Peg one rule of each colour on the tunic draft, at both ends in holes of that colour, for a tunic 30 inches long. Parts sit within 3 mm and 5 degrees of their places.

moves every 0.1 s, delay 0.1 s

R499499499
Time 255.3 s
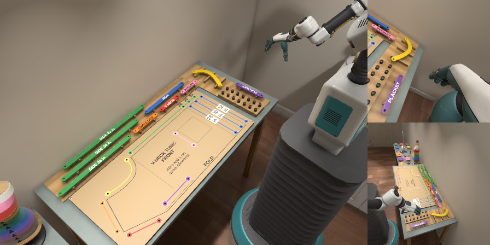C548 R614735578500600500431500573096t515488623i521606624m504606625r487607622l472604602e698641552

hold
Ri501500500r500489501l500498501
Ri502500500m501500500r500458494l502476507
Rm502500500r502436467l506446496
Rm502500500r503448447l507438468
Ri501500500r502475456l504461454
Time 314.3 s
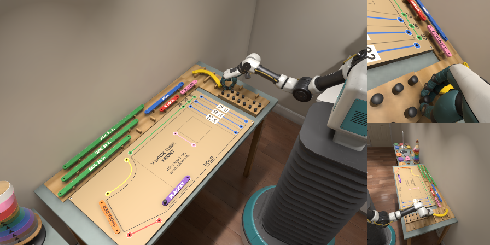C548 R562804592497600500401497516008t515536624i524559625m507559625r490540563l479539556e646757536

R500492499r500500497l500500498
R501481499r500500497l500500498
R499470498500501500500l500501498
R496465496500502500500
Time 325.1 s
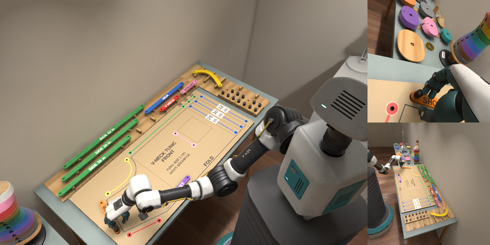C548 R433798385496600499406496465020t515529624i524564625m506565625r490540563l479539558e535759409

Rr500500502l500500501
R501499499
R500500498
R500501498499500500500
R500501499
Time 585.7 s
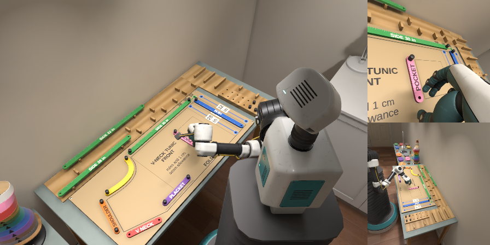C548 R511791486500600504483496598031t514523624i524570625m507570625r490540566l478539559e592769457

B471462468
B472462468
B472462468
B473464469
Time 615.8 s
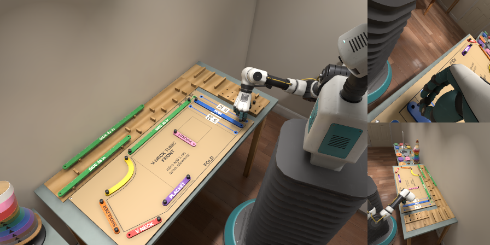C548 R573794523499600497467496406009t515535624i524557625m506559625r490543556l478542551e654755529

hold
hold
R499500499
R500502499
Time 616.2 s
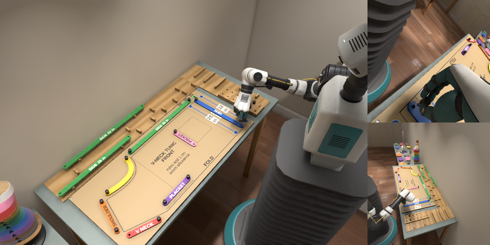C548 R573795523498600497467496406009t515535624i524557625m506559625r490543556l478542551e655755530

R500504499
R500505498
R500505498
R500504499
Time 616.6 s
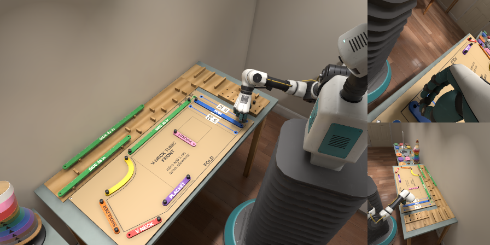C548 R573797523498600496467496406009t515535624i524557625m506559625r490543556l478542551e655756528

R500504499
R500504499
R500505499
R499505499m499495498
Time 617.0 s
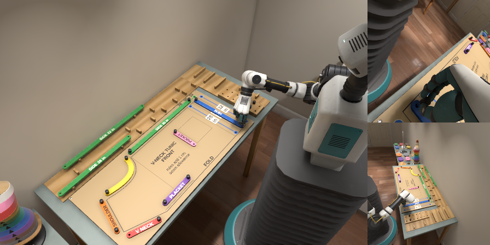C548 R573799523498600497467496406009t515535624i524557625m506559625r490543556l478542551e655757527

R499505498500500499500
R499504499
R500504499
R500504499
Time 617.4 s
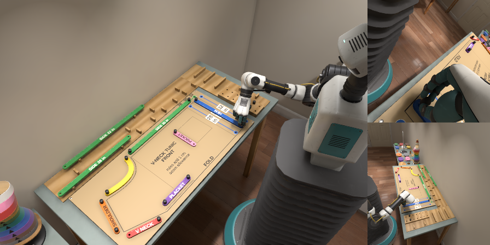C548 R573801523499600496467496406008t515535624i524557625m506559625r490543556l478542551e654758525

R500504499
R500504499
R500505499
R500505499
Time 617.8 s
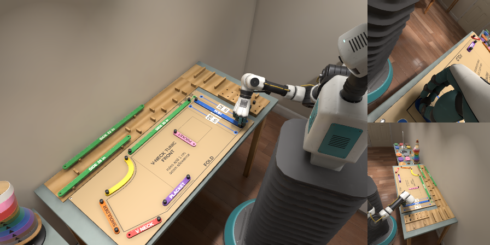C548 R574803523499600496467496406008t515535624i524557625m505559625r490543556l478542551e653759524

R499503499
hold
R500499499
Ri499497499
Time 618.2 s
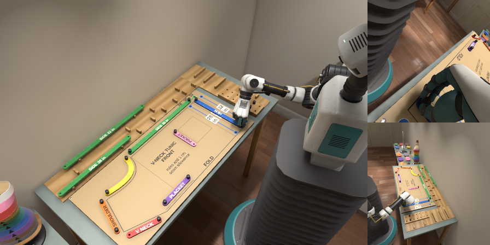C548 R573805522499600496467496406008t515535624i523557625m505559625r490543556l478542551e653760523

hold
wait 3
Rt500505499m500497499
Rt500501500i500499500m500499500
Rt500499500i500501500m500501500
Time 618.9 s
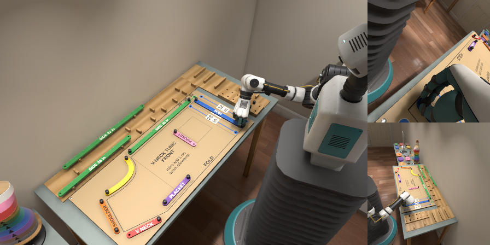C548 R574804522499600496467496406008t515534624i523557625m505559625r490543556l478542551e653760523

Rt500497500i500504500m500504500
Rt500496500i500505500m500505500
R499499499
Ri500504500r500499502l500499501
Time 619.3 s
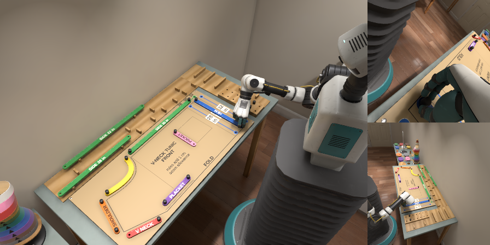C548 R574805523499600496467496406016t515531624i523561625m505563625r490543556l478542551e653760523

Rt500499500r500500504l501498505
R500496499t500499500i500502500m501501500r500499504l500499504
R500486499r500497504l500499503
R502477503r500498504l500500502
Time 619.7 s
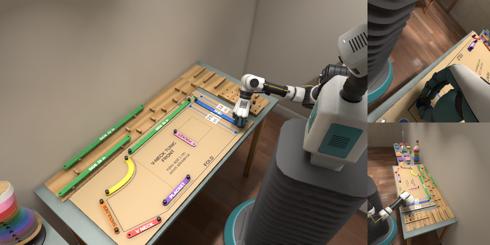C548 R574804522499600496467496406020t515529624i523564625m506564625r490542560l478540555e653760523

R509476517500498500500r500499505
R517482531500496500500l500500502
R524490544500494500500r500500502
R527496550500494500500r500500501l500500502
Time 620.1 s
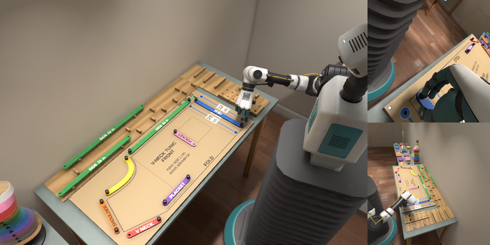C548 R578796531499600497470497405020t515529624i523564625m506565625r490540565l478540557e657750534

R528498553500494500500
R528498552500494500500
R527498549500493500500
R524499543501494500500
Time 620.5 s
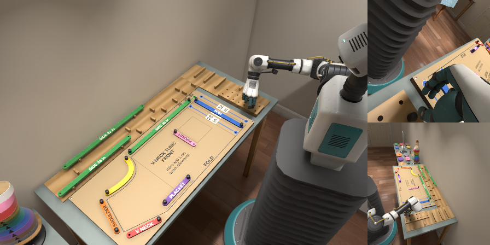C548 R589796552499600496478496402020t515529624i523564625m506565625r490540566l478540559e662734546

R518502532501496500500l501499501
R512505520
R505504508500499500500
hold
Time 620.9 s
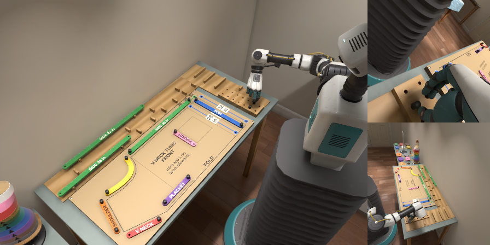C548 R596797564499600497483496402020t515529624i523564625m506565625r490540566l479539559e661731548

hold
R500500499
R500506499501500499500
R500512499
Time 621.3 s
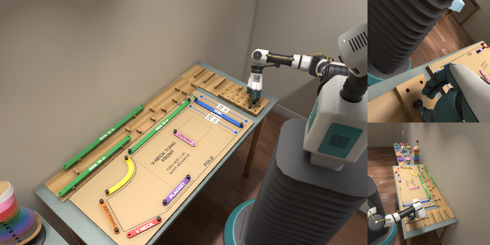C548 R596798564499600497484497401020t515529624i523564625m506565625r490540566l479539559e660731548

R500515499
R500514499
R500508499
R500502499
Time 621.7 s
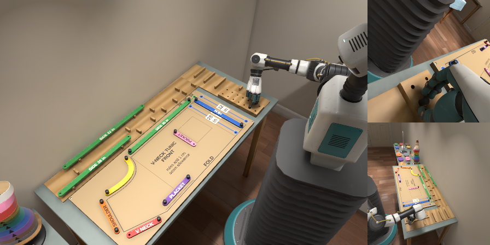C548 R596804564500600497484497401020t515529624i523564625m506565625r490540566l479539559e658737545

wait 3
Rt500505500i500496500m500495500
hold
Ri500496500m500495500
Rt500504500i500496500m500495500
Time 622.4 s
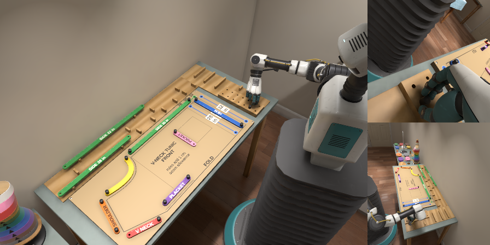C548 R596804564500600497484497401014t515532624i523561625m506561625r490540566l479539559e658737545

Rt500503499i500499499m500499499
Rt500507498i500497499m500497499r500500498l500500498
Rt501511496i499496498m499496497r500500497
Rl501500497
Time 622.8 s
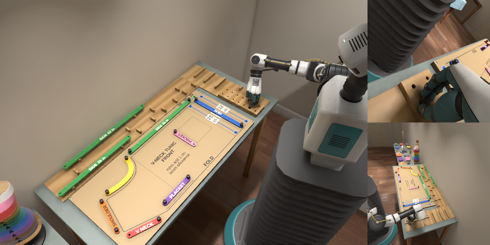C548 R596804564500600497484497401010t515534624i523560625m507559625r490540566l479539559e658737545

Ri499495499m500495498r500500497
Rt500507498i500496499m500496499r500500497l501501497
R500496499t500505499m500497499
R500487499r500500497l500500498
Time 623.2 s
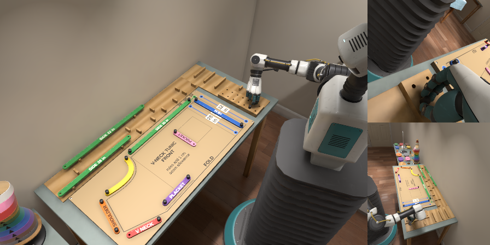C548 R596804564500600497484497401008t515536624i523559625m506559625r490540562l479539556e658737545

R499476498i499497499l500500498
R496467496t501507498r500501497l500500498
R491466490
R477475479500501500500
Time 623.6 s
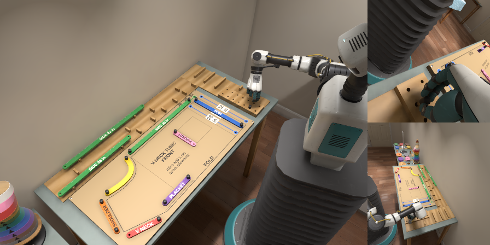C548 R595797564500600497484497401009t515535624i523559625m506559625r490540559l479540553e660731548

R464488468499503500500r499501499l500501499
R455496460499504500500
R454499459500504500500
R454499459500504500500r500501499l500501499
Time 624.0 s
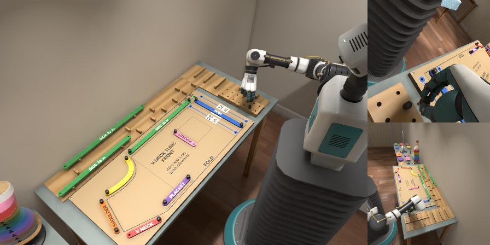C548 R583791553500600497481497402009t515535624i523559625m506559625r490541557l479541552e655737545

R454499459500504500500
R454499459500504500500
R454499459500503500500
R454499459500503500500
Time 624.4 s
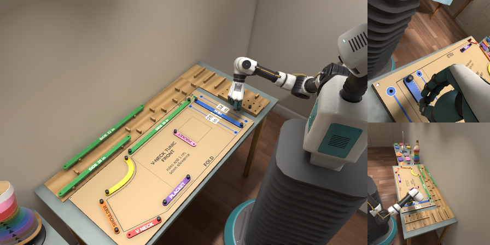C548 R565791537500600497475497403009t515535624i523559625m506559625r490542556l478542551e639754532

R454499459501504500500
R454499459501504501500
R454499459500504501500
R454499460500503500500
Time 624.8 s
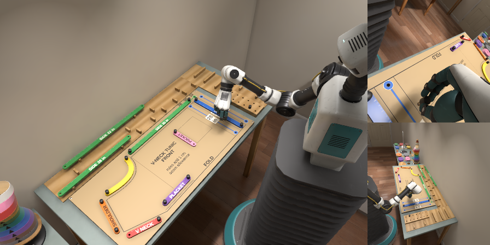C548 R547791521500600497471497404009t515535624i523559625m506559625r490542556l478542551e619763513

R453499460t500508498i499496499m500496499r500501500
R453498461501497501500t500509498i499495499
R453498461501492501500t500510497m500495498r500501499
R454499464500489500500
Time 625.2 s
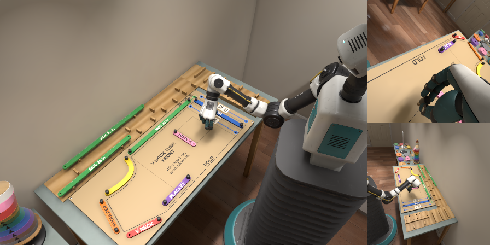C548 R528792505500600497469497405009t515536624i523559625m506559625r490543556l478542551e600761496

R458500469500489500500
R470506479500492501500
R484511488501496501500
R495509495
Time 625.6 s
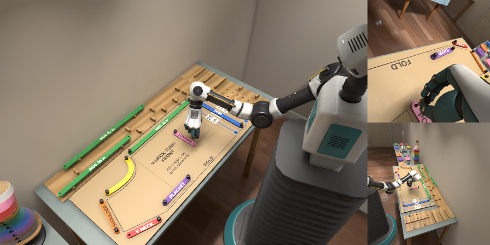C548 R511793493501600497483497402008t515536624i523559625m506559625r490543556l478542551e583750488

hold
hold
hold
hold
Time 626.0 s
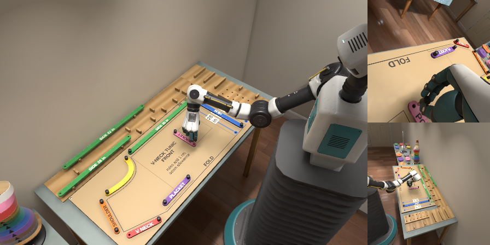C548 R510795492500600497484497401008t515536624i523559625m506559625r490543556l478542551e582749487

hold
hold
R502498499
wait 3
R500500499
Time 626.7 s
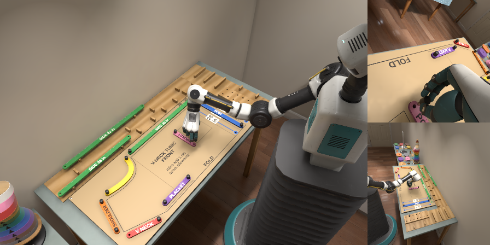C548 R510795492500600497484497401008t515536624i523559625m506559625r490543556l478542551e582749487

R501502499
R501504499499500501500
R501505499
R501505499
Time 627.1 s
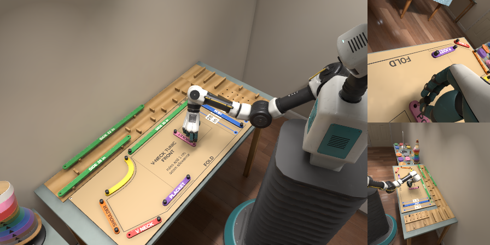C548 R510797492499600496484496401008t515536624i523559625m506559625r490543556l478542551e583749487

R501504499
R501504499t501509497i499494498
R501504499
R500505499
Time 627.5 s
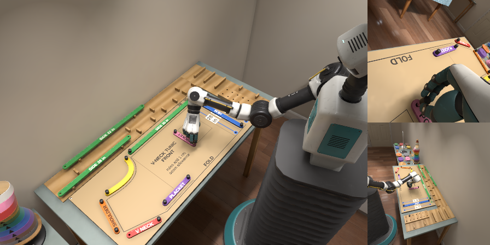C548 R510799492499600496484496401008t515536624i523559625m506559625r490543556l478542551e583750488

R500505499t501508497i499495498m500496498
R500504499t501506498i500496498m500497499
R500504499
R501504498t501507498
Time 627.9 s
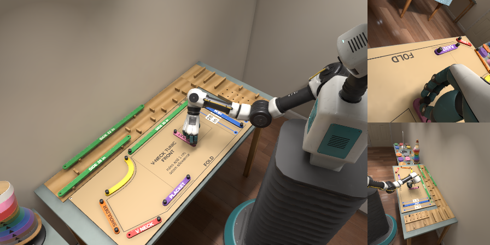C548 R510802492499600496484496401009t515535624i523558625m506559625r490543556l478542551e583749488

R500504499i499497499
R500505499
R500505499
R501503499
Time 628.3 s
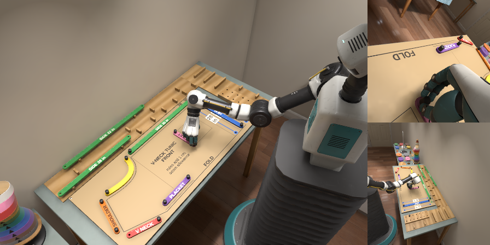C548 R510804492499600496484496401009t515535624i523559625m506559625r490543556l478542551e583749488

hold
Rt501508498i499496499
R500498499t501510497i499495498m500496498
R501498499
hold
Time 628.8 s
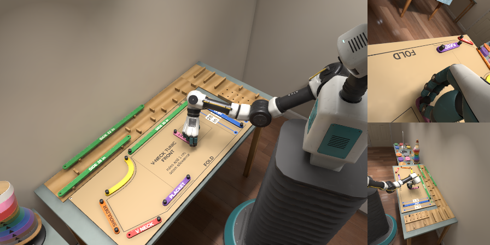C548 R510804492499600496484496401008t515535624i523559625m506559625r490543556l478542551e582749488

Ri499495499
hold
hold
Rt501508498
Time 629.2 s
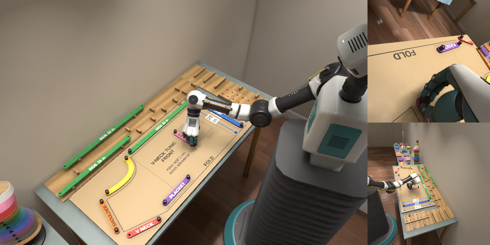C548 R510804492499600496484496401008t515535624i523559625m506559625r490543556l478542551e583749488

Rt500503499i500498499m500498499
Rt500499500i500501500m500501500
Rt500497500i500503500m500503500
Rt500496500i500505500m500505500
